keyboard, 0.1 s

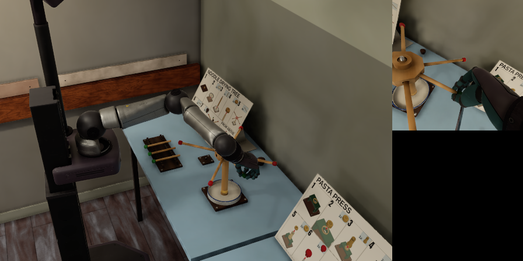R 180 1113 1383, -8 98 18, 92 0 39, 7, tips 14 36 125, 21 56 127, 4 60 125, -12 50 118, -28 66 109. Base. Camera 2115, 0 55 83, 100 0 0

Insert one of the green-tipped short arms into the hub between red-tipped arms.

> w1 x7
